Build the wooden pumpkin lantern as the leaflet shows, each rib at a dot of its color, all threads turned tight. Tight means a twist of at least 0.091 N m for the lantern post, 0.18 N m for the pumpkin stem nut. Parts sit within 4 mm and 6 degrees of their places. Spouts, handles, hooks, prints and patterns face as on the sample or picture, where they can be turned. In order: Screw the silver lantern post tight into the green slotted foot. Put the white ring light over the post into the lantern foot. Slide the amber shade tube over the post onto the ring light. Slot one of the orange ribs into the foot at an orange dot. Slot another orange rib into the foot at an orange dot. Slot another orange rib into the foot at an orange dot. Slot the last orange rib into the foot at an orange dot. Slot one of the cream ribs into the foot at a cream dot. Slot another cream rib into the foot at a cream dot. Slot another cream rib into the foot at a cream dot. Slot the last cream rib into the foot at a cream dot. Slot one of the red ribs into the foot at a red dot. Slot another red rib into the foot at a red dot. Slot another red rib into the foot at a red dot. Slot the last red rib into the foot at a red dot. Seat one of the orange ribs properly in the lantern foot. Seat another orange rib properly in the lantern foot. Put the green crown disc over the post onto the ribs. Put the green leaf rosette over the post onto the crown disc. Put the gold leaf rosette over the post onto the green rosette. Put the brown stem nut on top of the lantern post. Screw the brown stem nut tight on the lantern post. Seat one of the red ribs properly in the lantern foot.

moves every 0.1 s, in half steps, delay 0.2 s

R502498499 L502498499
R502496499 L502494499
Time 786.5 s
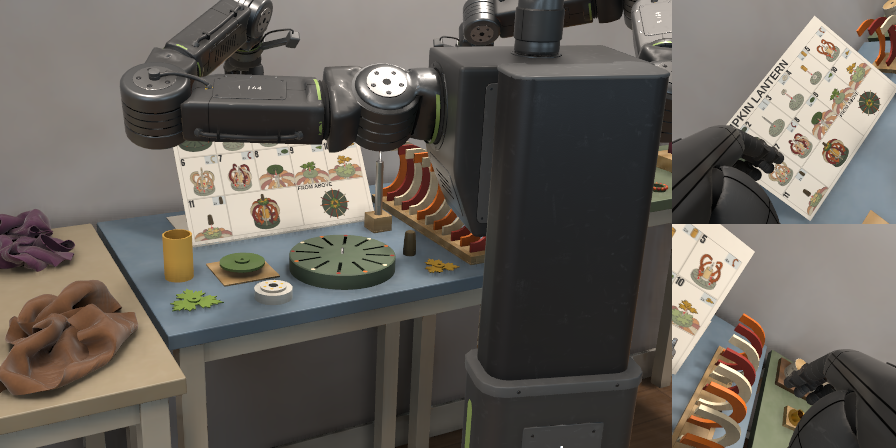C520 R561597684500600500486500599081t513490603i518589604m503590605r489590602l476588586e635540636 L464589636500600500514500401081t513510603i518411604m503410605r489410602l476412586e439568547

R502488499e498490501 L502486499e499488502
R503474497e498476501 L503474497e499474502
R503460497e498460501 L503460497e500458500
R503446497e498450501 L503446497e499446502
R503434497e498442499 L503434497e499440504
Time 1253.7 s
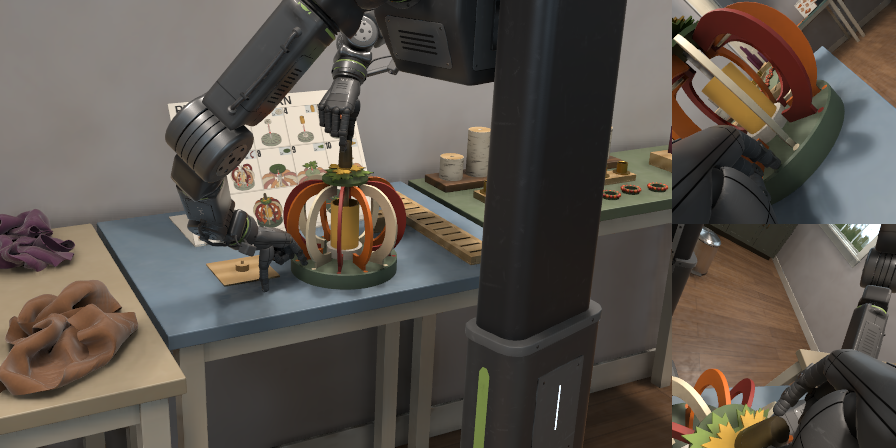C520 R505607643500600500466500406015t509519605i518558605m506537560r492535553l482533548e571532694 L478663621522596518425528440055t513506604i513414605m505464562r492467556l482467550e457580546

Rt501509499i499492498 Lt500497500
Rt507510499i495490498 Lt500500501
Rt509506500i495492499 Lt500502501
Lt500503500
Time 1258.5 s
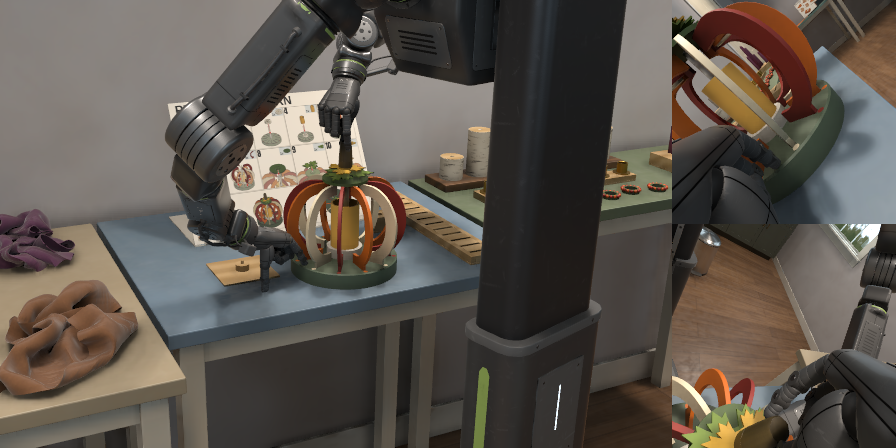C520 R505607643500600500466500406005t503526605i521550605m506537560r492535553l482533548e571532694 L478663621522596518425528440056t512507604i513414605m505464562r492467556l482467550e457580546

Rt510508498i495494498 Lt501500500
Rt509509498
Rt505500500i497502500
Rt504497500i499504500
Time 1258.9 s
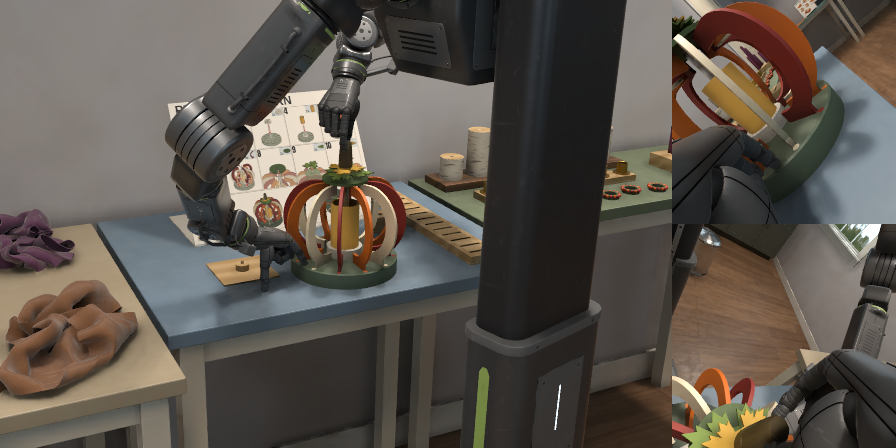C520 R505607643500600500466500406009t510523605i514552605m506537560r492535553l482533548e571532694 L478663621522596518425528440056t512507604i513414605m505464562r492467556l482467550e457580546

Rt502496500i499506500 Lt502500500
Rt498497500i501504500
Rt492499500i507501500
Rt487503500i512497500
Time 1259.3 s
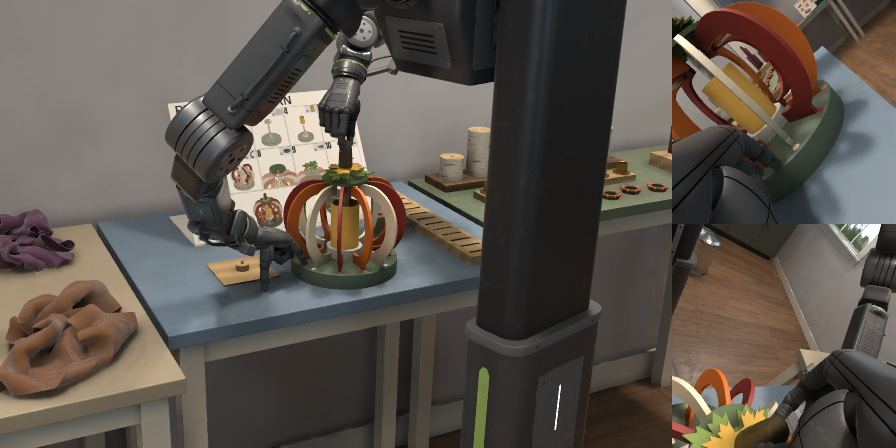C520 R505607643500600500466500406013t514521605i513556605m506537560r492535553l482533548e571532694 L478663621522596518425528440056t513507604i513414605m505464562r492467556l482467550e457580546

Rt487506500i513494500 Li502515503
Rt492508500i507493500
Rt500509499i501492499
Rt506510499i495491498 Lt500499500i501515503
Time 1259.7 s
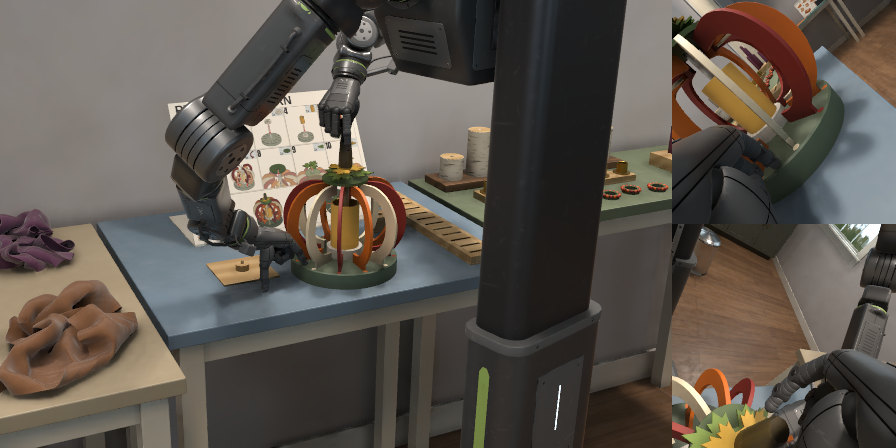C520 R505607643500600500466500406011t500522605i526554605m506537560r492535553l482533548e571532694 L478663621522596518425528440056t513507604i513413605m505464562r492467556l482467550e457580546

Rt507509499i494491498
Rt508505499i496494498
Ri496495498 Lt500498500
Rt509505499i496495498 Lt500497500
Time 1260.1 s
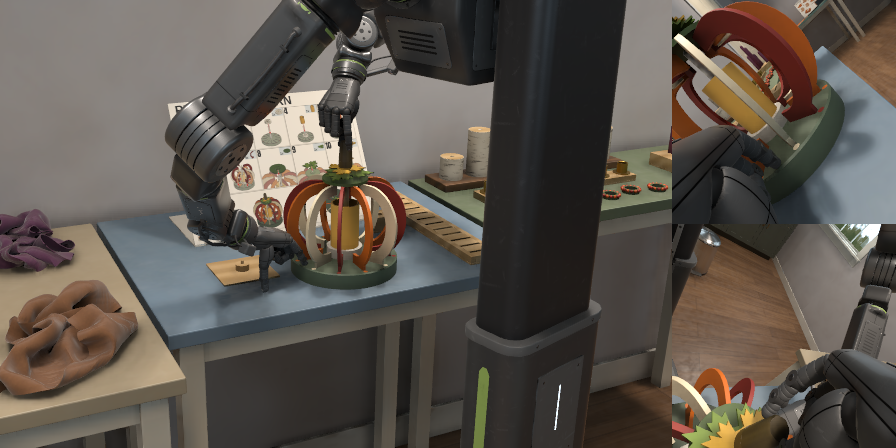C520 R505607643500600500466500406002t501528605i523548605m506537560r492535553l482533548e571532694 L478663621522596518425528440056t514507604i513413605m505464562r492467556l482467550e456580546

Rt509506499i495496498 Lt500496500
Rt510506499i495495498
Rt511507498i495495497 Lt499501501
Rt511508498i495494498 Lt499504501
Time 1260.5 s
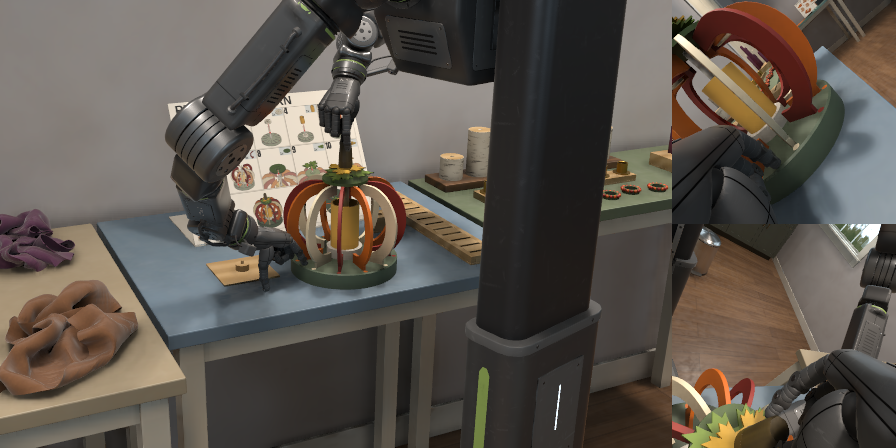C520 R505607643500600500466500406005t504526605i520550605m506537560r492535553l482533548e571532694 L478663621522596518425528440052t514503604i513413605m505464562r492467556l482467550e457580546

Rt510509498
Lt500504499
Rt504499500i498503500 Lt500503499
Rt503496500i498506500
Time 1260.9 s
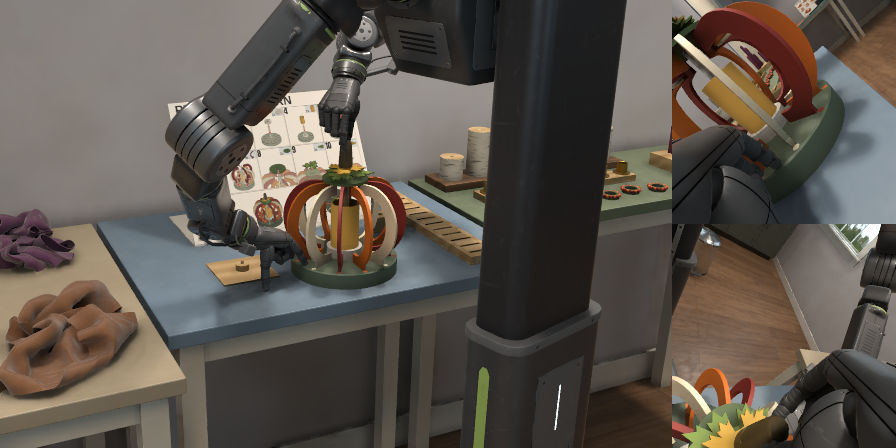C520 R505607643500600500466500406009t511523605i514553605m506537560r492535553l482533548e571532694 L478663621522596518425528440055t513506605i513414605m505464562r492467556l482467550e457580546

Rt502496499
Rt495498500i504503500
Rt489501500i511499500
Rt486505500i514495500 Li501515503
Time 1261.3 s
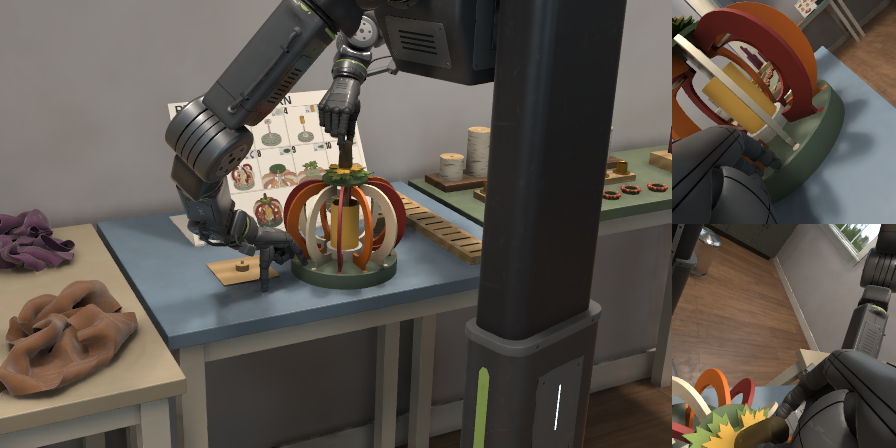C520 R505607643500600500466500406015t514520605i512558605m506537560r492535553l482533548e571532694 L478663621522596518425528440056t513508604i513414605m505464562r492467556l482467550e457580546

Rt489507499i510493499
Rt496508499i503492499 Lt499500500
Rt504509499i497491498
Rt507510500i494490498
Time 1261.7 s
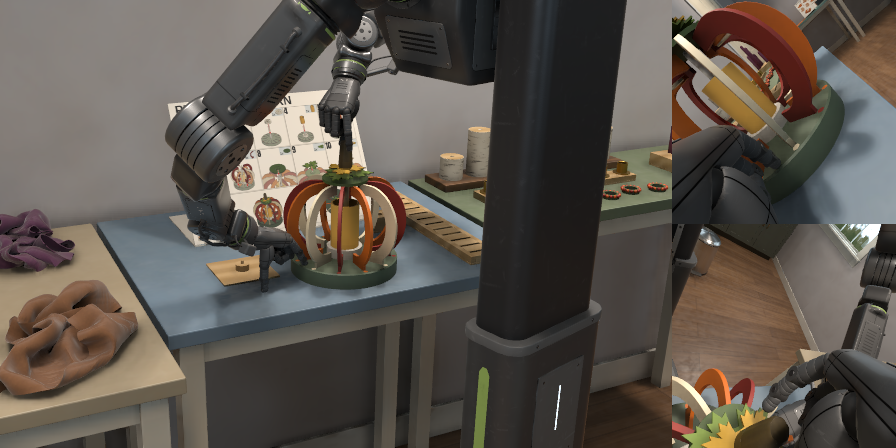C520 R505607643500600500466500406008t499524605i526553605m506537560r492535553l482533548e571532694 L478663621522596518425528440057t513508604i513414605m505464562r492467556l482467550e457580546

Rt508506500i495494498 Lt500499500
Rt508505500
Rt509505499i496495498
Ri496495498
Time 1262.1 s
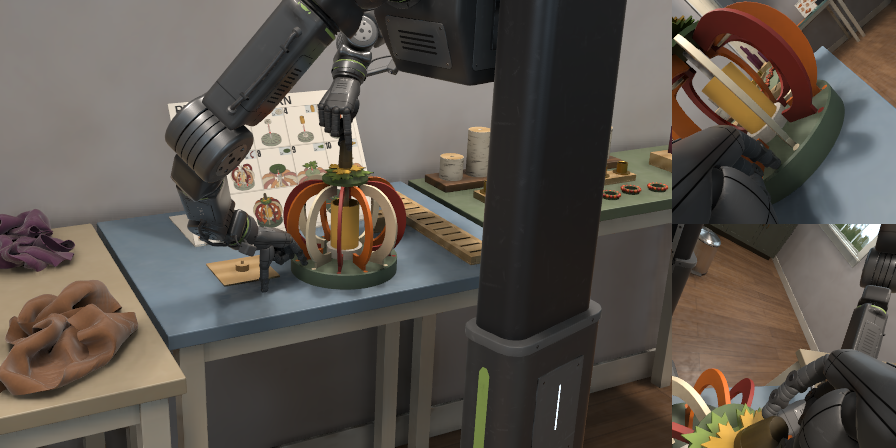C520 R505607643500600500466500406002t501528605i523548605m506537560r492535553l482533548e571532694 L478663621522596518425528440056t513508604i513413605m505464562r492467556l482467550e457580546

Rt510506499i495495498 Lt500498500
Rt511506498i495495498 Lt500497500
Rt511507498i494495498 Lt500496501i500515503
Rt511508498
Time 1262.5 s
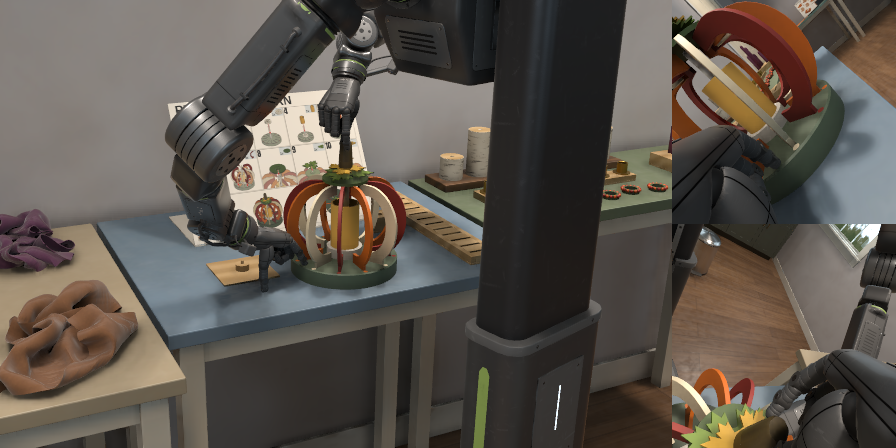C520 R505607643500600500466500406006t504526605i519550605m506537560r492535553l482533548e571532694 L478663621522596518425528440056t513507604i513413604m505464562r492467556l482467550e457580546

hold
Rt506508498i500494498 Li501515503
Rt504503499i499499499 Lt501498500
Rt504497500i499505500
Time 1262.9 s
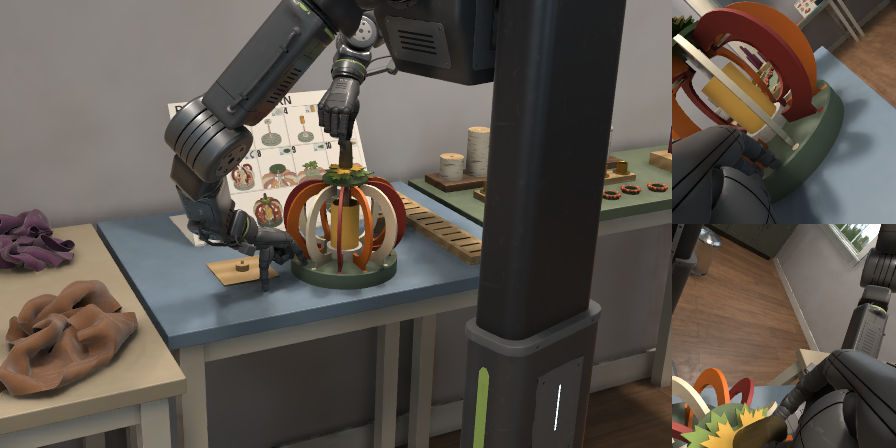C520 R505607643500600500466500406009t510523605i513552605m506537560r492535553l482533548e571532694 L478663621522596518425528440054t512505604i512413604m505464562r492467556l482467550e456580546

Rt504496500i499506500
hold
Rt501498500
Rt499499500 Lt500501500
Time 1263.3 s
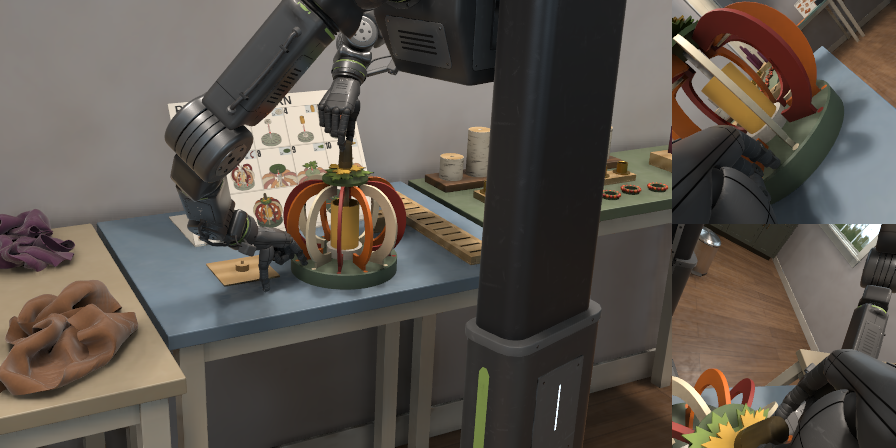C520 R505607643500600500466500406015t514520605i512557605m506537560r492535553l482533548e571532694 L478663621522596518425528440052t513503604i512413604m505464562r492467556l482467550e456580546

Lt500502500
Lt499503500
Rt499501499i500501500m500500502r500500502l500500501 Lt499503499
hold
Rt499504499i500498500m500499502r500499502l501499502 Lt500501499
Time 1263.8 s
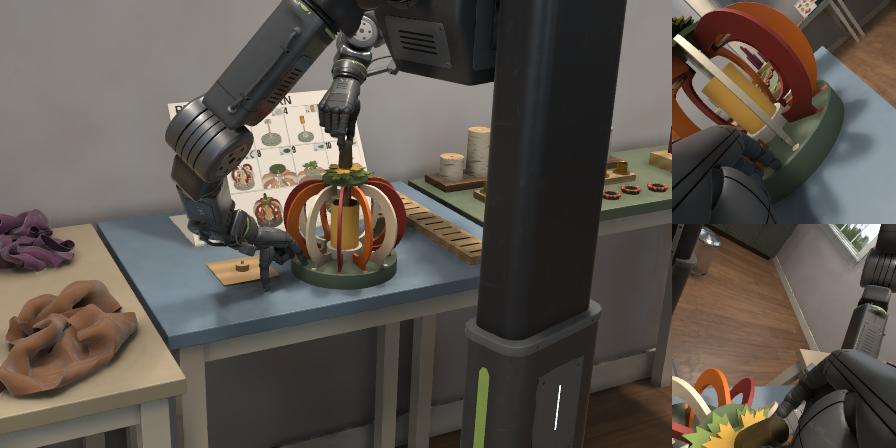C520 R505607643500600500466500406017t513519605i512558605m506537560r492535553l482533548e571532694 L478663621522596518425528440053t513504605i512414604m505464562r492467556l482467550e457580546

Rt499504500i500496500 Lt501499500i502515503
Rt500504500 Lt501497501
Rt500498500i500496500
Ri500496500
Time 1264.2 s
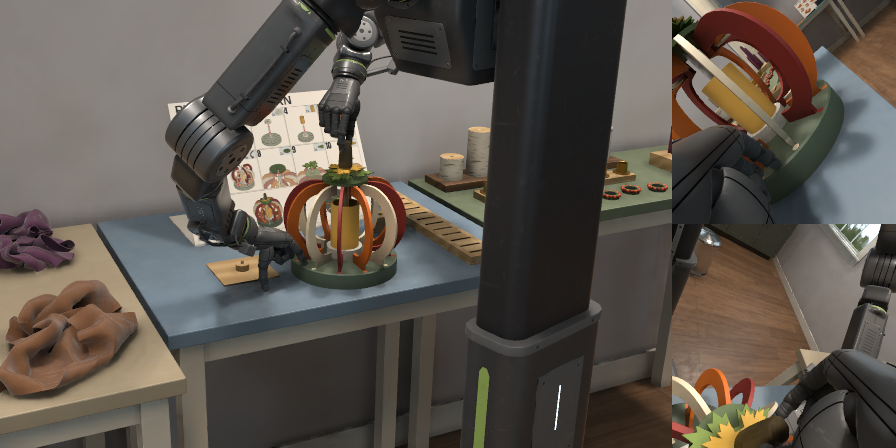C520 R505607643500600500466500406013t512521604i512557605m506536562r492534555l482532550e571532694 L478663621522596518425528440054t513505604i513413604m505464562r492467556l482467550e457580546

Rt500498500i501496500 Lt500499500i501515503
Ri501495500
Rt500502500i500498500
Rt501507499i501494498m500500498r500500498l500501499
Rt500505499i500497498m500500497l500500498
Rt500505499i500495498r500500497
Ri501495499m500500498l500500498
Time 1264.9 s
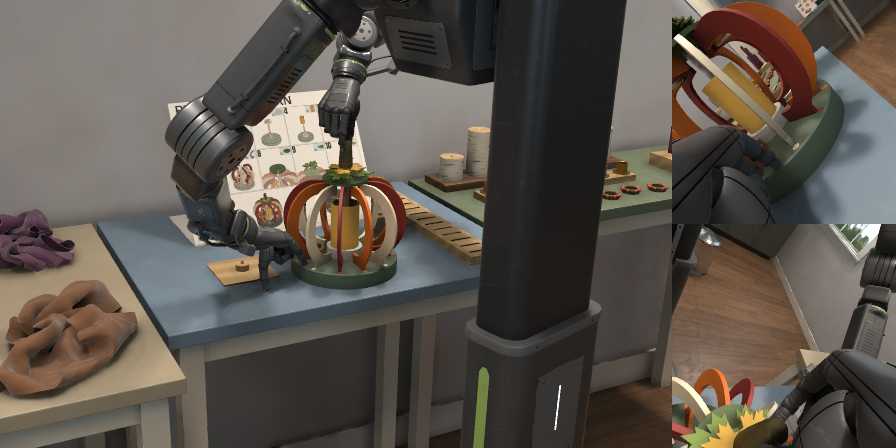C520 R505607643500600500466500406011t513521604i513552605m506536561r492534554l482533549e571532694 L478663621522596518425528440052t513503604i513413604m505464562r492467556l482467550e457580546

Rm500500498
Rr500501499
hold
Rr500501499l500501499
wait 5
Ri500494498m500500499r500500499
R499502502t500505499
Rl501500499 Lt499500500
hold
Li501515503
Rt500506499i501493498m500501499
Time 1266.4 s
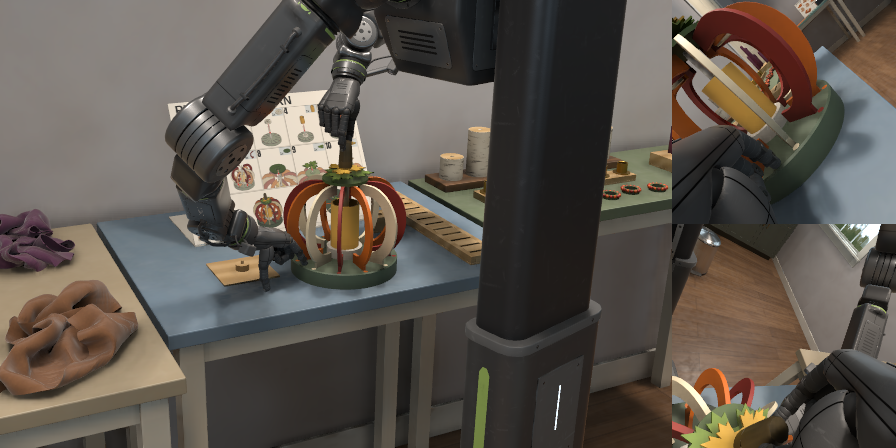C520 R505607643500600500466500406010t513522604i513552605m506537557r492535550l482534546e571532694 L478663621522596518425528440052t513503604i513413604m505464562r492467556l482467550e457580546

Rr500501499 Li501515503
Rt500507499i501492498m500500498l500501499
Ri501493498m500500501r500500501l500500501
Rt500499500i500501500m500500502r500499502
Rt500495500i500505500m500500503r500499503l500499502
Rt496495500i503504500m500500503l500499502
Rt491499500i509501500r500500502 Lt500499500
Rt487504500i512496500m500500502r500500502l501500502
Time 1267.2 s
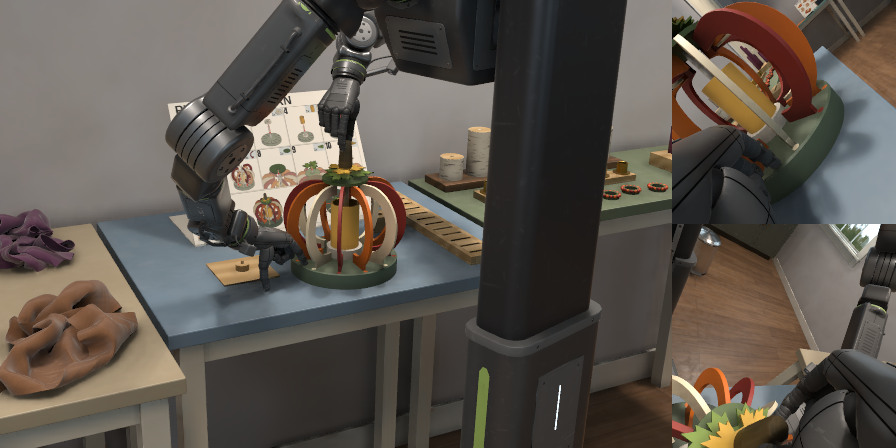C520 R505607643500600500466500406013t513520604i513554605m506537558r492534552l482534547e571532694 L478663621522596518425528440052t513503604i512413604m505464562r492467556l482467550e457580546

Rt488507500i511494500
Rt494507500i505493500m500500502 Lt500502500
Rt502508500i499492499r500500501l500500501 Lt500504500
Rt507510499i495490497
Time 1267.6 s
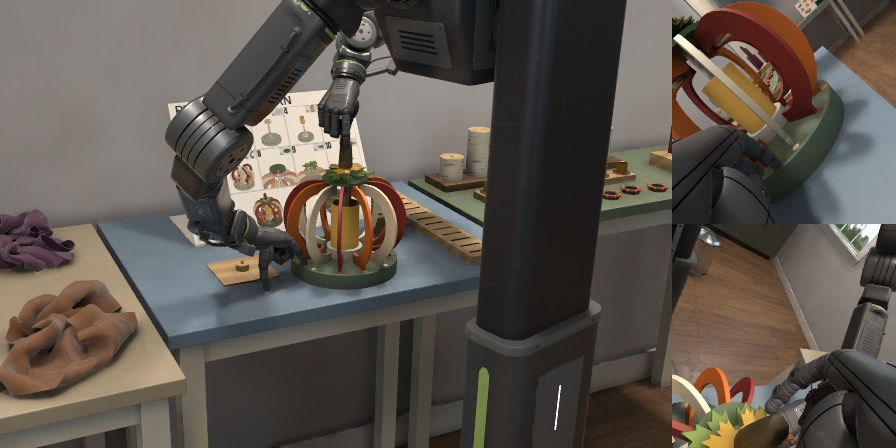C520 R505607643500600500466500406011t500521604i525553605m506537560r492534554l483533549e571532694 L478663621522596518425528440051t513503604i513413604m505464562r492467556l482467550e457580546

Rt509507500i495492498r500500501 Lt500504500
Ri495493498 Lt500504499
Rt507503500i495494498
Rt508503499i495494497m500500501 Lt500501500
